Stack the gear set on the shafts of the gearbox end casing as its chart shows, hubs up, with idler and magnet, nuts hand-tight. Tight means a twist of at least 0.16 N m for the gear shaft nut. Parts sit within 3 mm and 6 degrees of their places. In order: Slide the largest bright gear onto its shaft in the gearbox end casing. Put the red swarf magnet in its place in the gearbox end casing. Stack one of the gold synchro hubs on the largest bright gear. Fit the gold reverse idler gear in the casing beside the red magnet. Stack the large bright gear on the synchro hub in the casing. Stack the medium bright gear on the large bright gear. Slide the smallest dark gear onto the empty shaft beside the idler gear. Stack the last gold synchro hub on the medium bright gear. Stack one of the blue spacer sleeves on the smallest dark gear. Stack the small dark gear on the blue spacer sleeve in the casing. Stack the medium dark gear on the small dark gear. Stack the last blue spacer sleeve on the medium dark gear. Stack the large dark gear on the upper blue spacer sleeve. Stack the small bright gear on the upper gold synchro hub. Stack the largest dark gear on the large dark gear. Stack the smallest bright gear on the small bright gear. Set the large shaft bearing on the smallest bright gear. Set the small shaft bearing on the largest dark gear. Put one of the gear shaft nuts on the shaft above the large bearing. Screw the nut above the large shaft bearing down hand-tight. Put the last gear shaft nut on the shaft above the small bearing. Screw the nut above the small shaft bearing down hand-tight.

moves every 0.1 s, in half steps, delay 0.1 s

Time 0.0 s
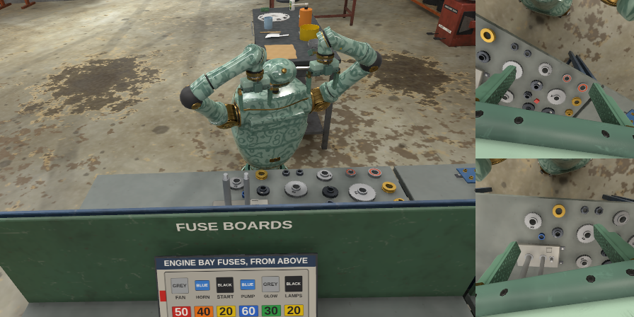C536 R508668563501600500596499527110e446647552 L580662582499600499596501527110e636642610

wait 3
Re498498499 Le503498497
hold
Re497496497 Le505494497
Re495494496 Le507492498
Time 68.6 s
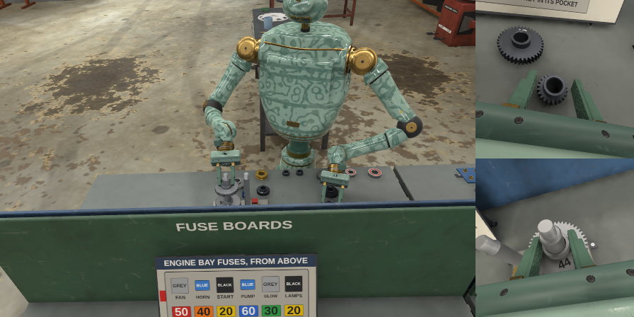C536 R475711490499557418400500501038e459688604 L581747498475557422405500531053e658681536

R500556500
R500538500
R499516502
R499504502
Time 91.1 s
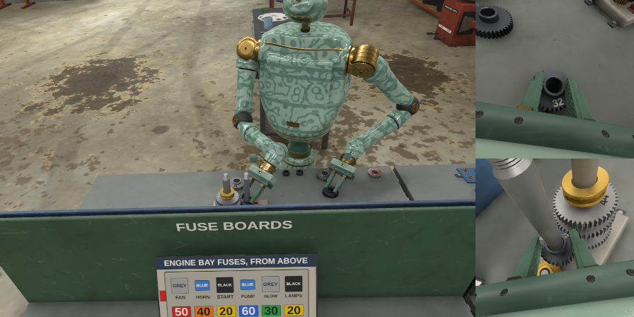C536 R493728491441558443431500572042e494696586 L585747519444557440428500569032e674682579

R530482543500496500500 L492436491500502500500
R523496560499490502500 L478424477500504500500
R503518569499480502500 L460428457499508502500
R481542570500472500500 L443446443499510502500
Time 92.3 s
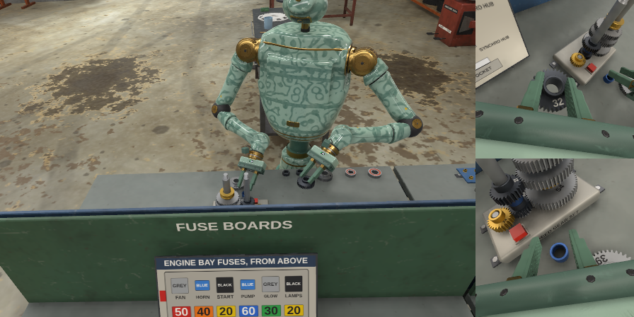C536 R491740520463557427411500545042e468697616 L551710496433558453443500582032e659682538

L424430505499512502500
L421432505499512502500
L419440501499512502500e415504459
L413448496499512502500e410500462
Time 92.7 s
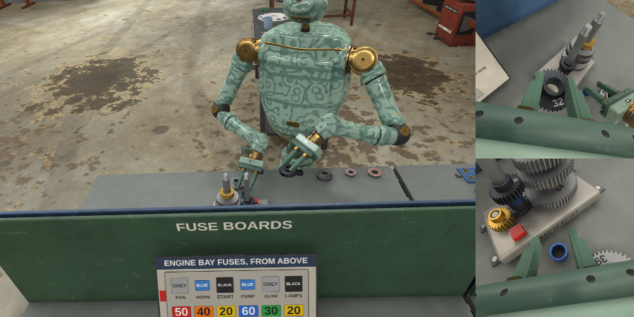C536 R491740520464557426410500544042e468697616 L533696497429558459450501587032e643683526

L408458492499514502500e408490463
L406468485500514500500
L410478480500512500500
L417486478500510503500
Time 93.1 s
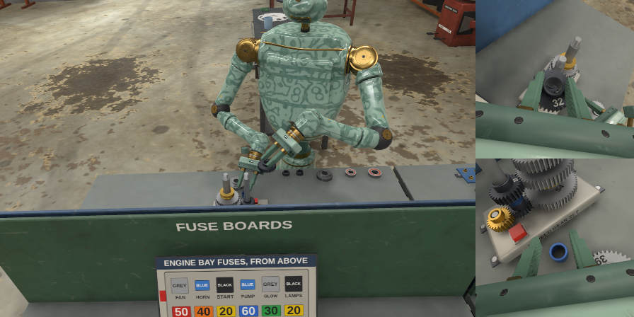C536 R491740520464557426410500544042e468697616 L512688494426558467460501591032e623681518

L433494481500506503500
L452498486499504502500
L472500490499504502500
L491500495
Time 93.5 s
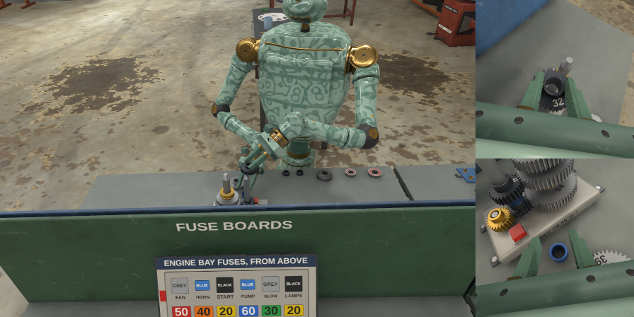C536 R491740520464557426410500544042e468697616 L498687490424558471465500594032e609677515

hold
L503498500
hold
R500508500500500500510 L497506500
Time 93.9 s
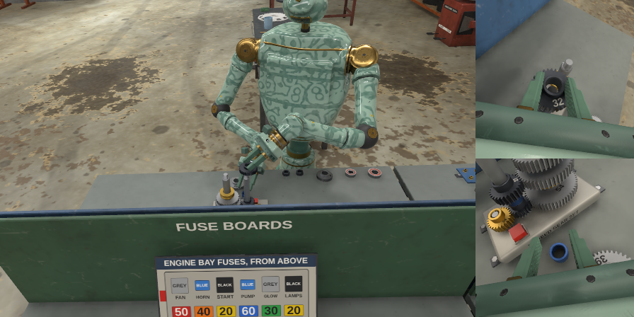C536 R491740520464557426410500544042e468697616 L497687489423557471465500594032e608676515

R502526501 L490520502
R502538501 L490532502e492518516
R502536501 L496536502
R502524501 L500540500
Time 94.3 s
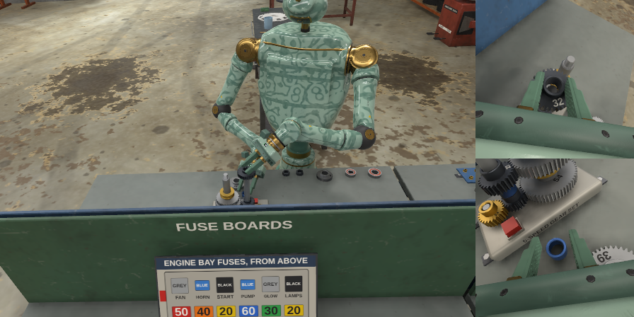C536 R491747520464557427410500544042e469697615 L495693489423557471465500594032e607678516

R503510503 L503548500
L502560501
L501576498
L501580498
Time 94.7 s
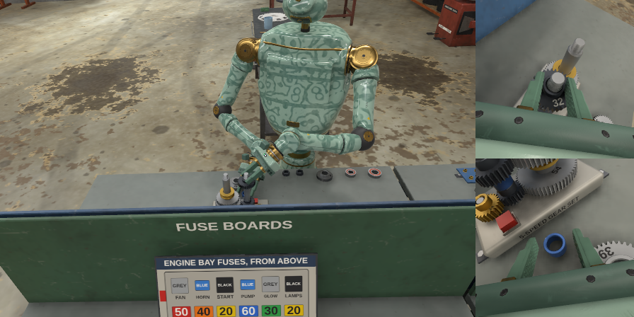C536 R491749520464557426410500544052e470698615 L495705490423557471465500594032e607682520

L501578498
L503560497e495520522
L503546497500498500500e496512515
L503528497e499500502
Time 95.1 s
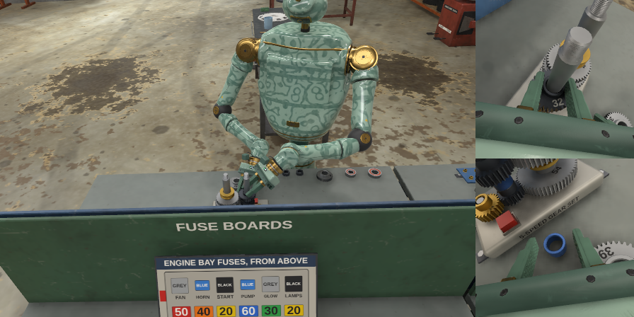C536 R491749521464557426410500544052e470698615 L495721490423557472465500594032e607686524

Le501496496
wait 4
R501500498
hold
hold
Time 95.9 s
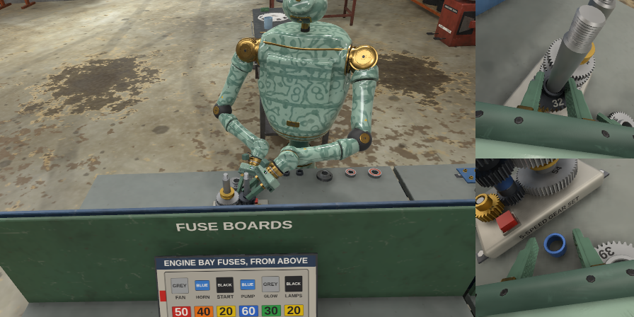C536 R491749520464557426410500544052e470697615 L495723490423557471465500594032e607686524

hold
R500500500500500500460 L503502497500500500520
R500500500500500500460
R500500500500500500465
hold
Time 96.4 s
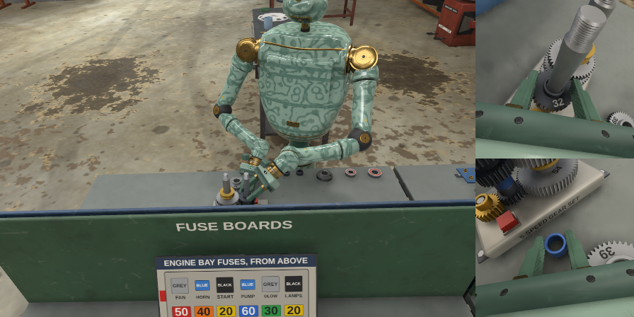C536 R491749520464557426410500544031e470697615 L496723489423557471465500594052e607686524

R500484500 L511496506
R500458500 L533484514
R501430496 L555478514500496500500
R502408488500496500500 L574482511500492500500
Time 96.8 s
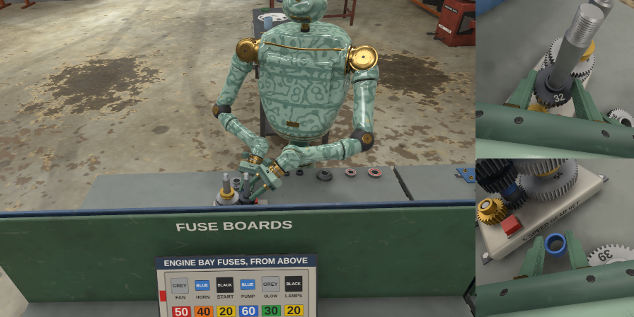C536 R491745520464557426410500544031e469697616 L499722491423557471465500594052e611687524

R499398479500492500500 L587496501500486500500
R501396467499490502500 L595514488500480500500e579518534
R503400461499488502500 L597524479500476500500e574518540
R503400461500488500500 L600526476500474500500e571514543
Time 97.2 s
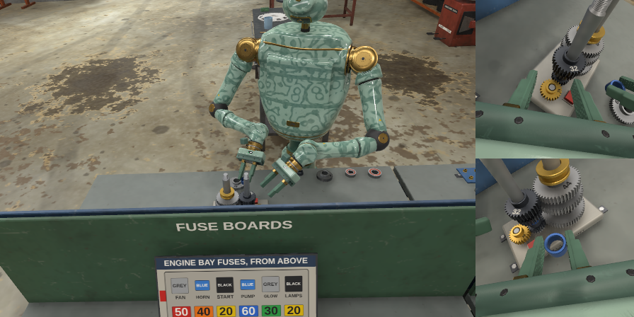C536 R492723516468557425408500540031e465694612 L517721491427557463455500590052e627690529

R503398458500488500500 L602526477500474500500e570508544
R506400455500486500500 L600526479500474500500e564504545
R505408450500486500500 L602528477500474500500e561502545
R505424447500486500500 L600526476500474500500e554498544
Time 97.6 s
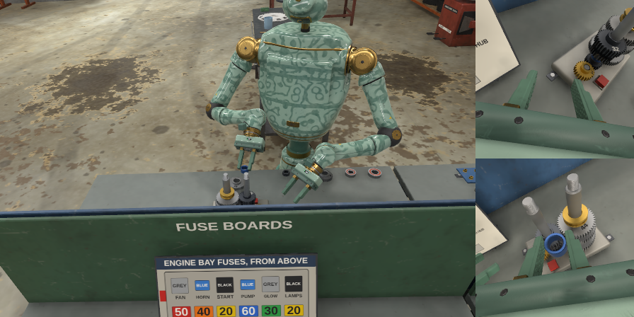C536 R493701506475558422405500530031e462690601 L540727486435557450439500579052e643691538

R505442447497488500500 L602526477500474500500e553496546
R504470454497492500500 L600526479500474500500
R503490468500494500500 L603526479500472500500
R500498487 L600526479500474500500
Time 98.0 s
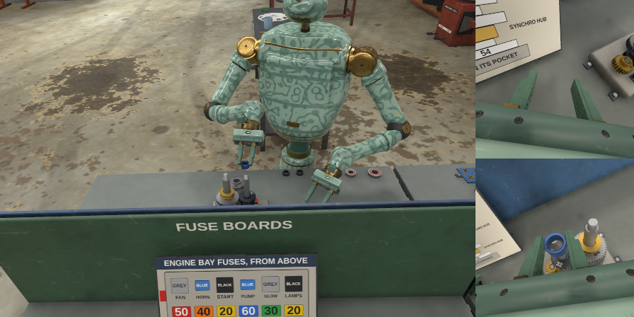C536 R494689495482557420403500522031e462684590 L562732481446557439425500566052e655690548

L596526481498476499500
L589522483498476499500
L574518486500480500500e516498534
L556516489500484500500
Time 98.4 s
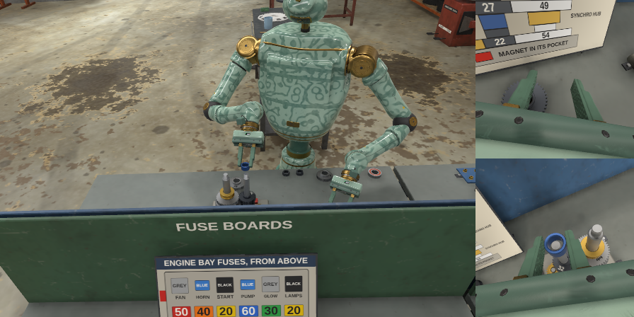C536 R494689493483558420402500521031e462683589 L583738477458557429414500551052e663688556

L534510494500490500500
hold
hold
hold
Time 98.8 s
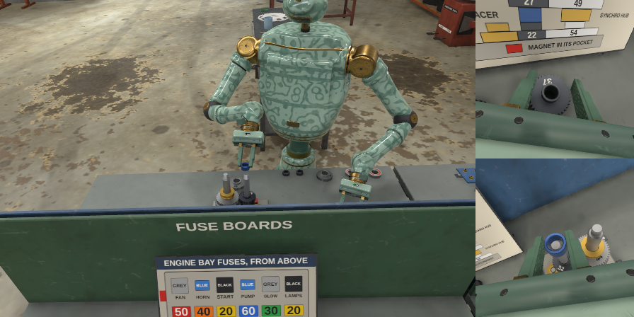C536 R493689493483558420402500521031e462683589 L591740475463557427410500545052e665688560

hold
hold
L498498499
hold
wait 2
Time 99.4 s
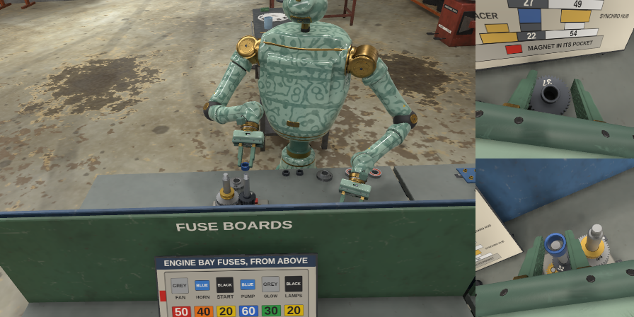C536 R493689493483558420402500521031e462683589 L591740475463557426410500544052e665688559

R502512491 L500514503
R502528481 L500528503
R503538484 L502530501
R501544496 L502526501
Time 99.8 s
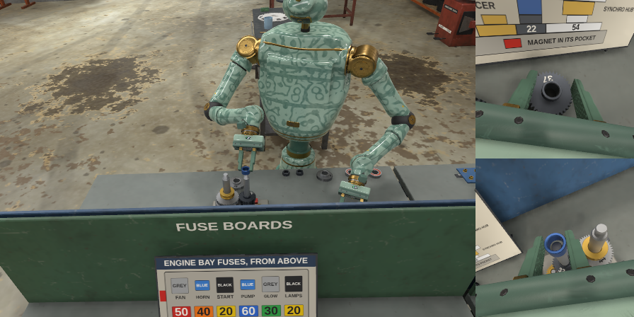C536 R494693490483558420402500521031e463683589 L591744475463557426410500544052e663689560

R500552503 L500514503
R500560503 L500504503
R500572500
R500574500
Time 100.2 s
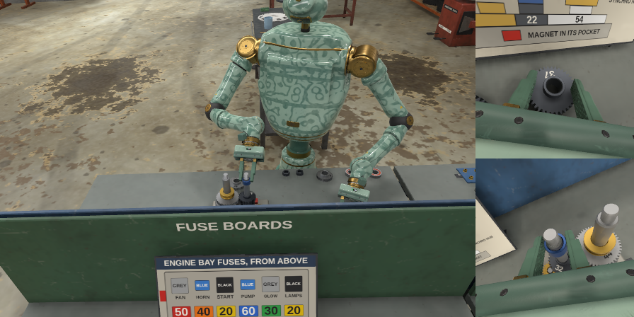C536 R494708490483558420402500521031e464686592 L591747476463557426410500545052e662690561

R500562500
R500544500
R500520500
hold
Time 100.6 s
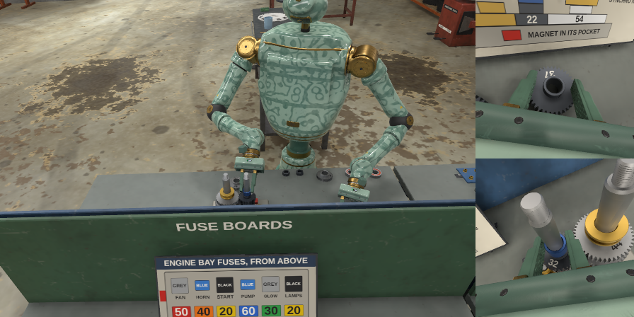C536 R494718490483557420402500521031e465688594 L591747476463557427410500545052e662690561

hold
R500500500500500500529 L500500500500500500460
L500498500500500500460
L500498500500500500460
